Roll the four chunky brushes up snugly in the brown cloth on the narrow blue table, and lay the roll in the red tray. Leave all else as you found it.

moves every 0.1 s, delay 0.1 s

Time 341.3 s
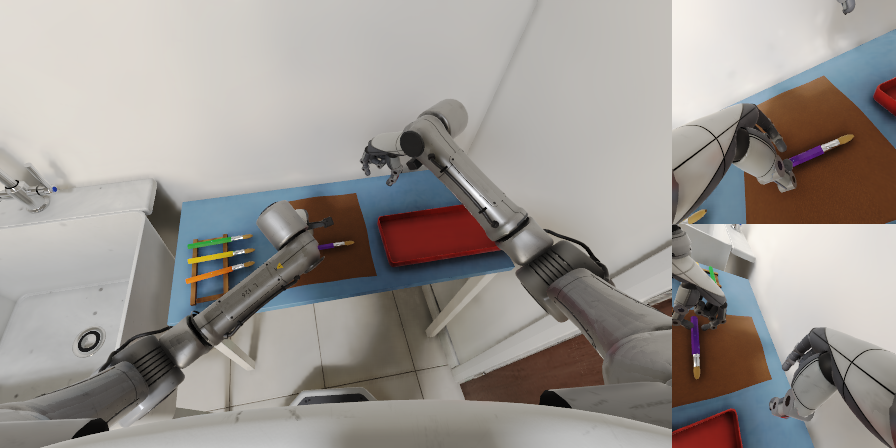C556 R524646386500600500419500558029t513519634i516582635m507547580r489543571e588614299 L479675353524596488523482404008t517466623i518433624m507452569r489455562e418633265 E497556

L434498491498502506500i499497500m500500507r500501506e454489488
L431500490498502506500e454487486
L432501490499501506500m500500505r500501503e457486484
L432501490499501506500r500500502
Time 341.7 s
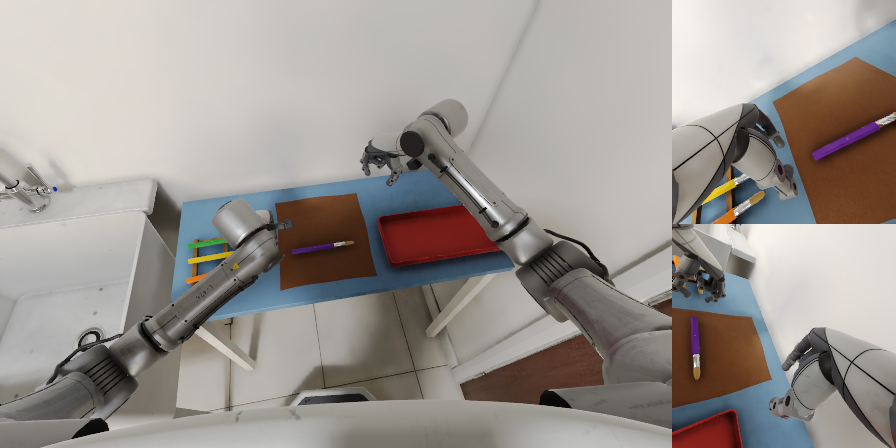C556 R525646386500600500419500558029t513519634i516582635m507547580r489543571e589614299 L455673350516598486522482404017t516472622i517426623m507453578r489456570e401630260 E497556

L434500491499502506500r500500501
L438500491498502506500
L450500493499501505500
L465500495499500504500
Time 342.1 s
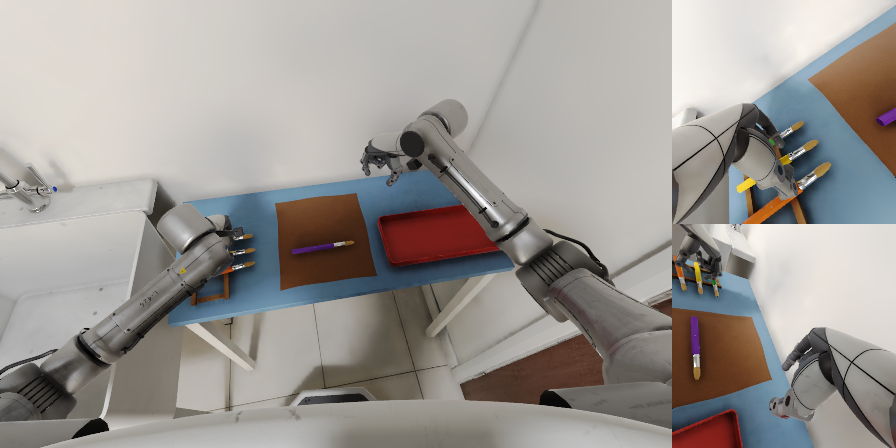C556 R525646386500600500419500558029t513519634i516582635m507547580r489543571e589614299 L427674347507598484521482404017t516473622i517426623m507453580r489456571e385623252 E497556

L481499497
L493499498
hold
hold
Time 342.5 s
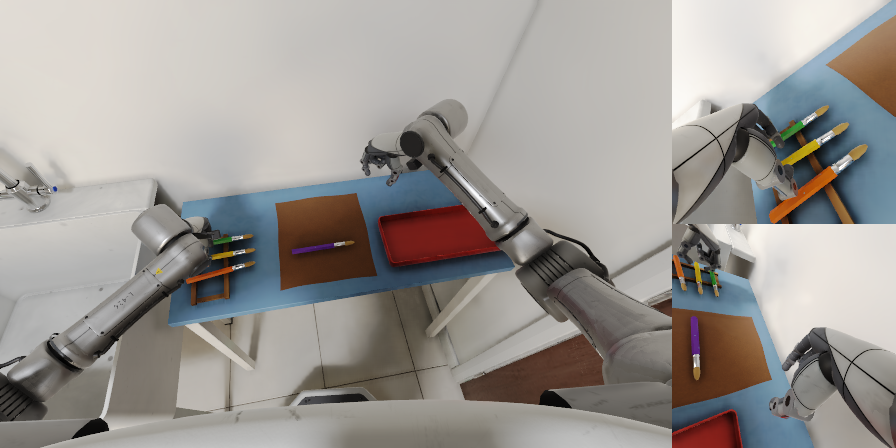C556 R525646386500600500419500558029t513519634i516582635m507547580r489543571e589614299 L417674345504598483521482404017t516473622i517426623m507453580r489456571e380620250 E497556

hold
hold
L502499499
hold
hold
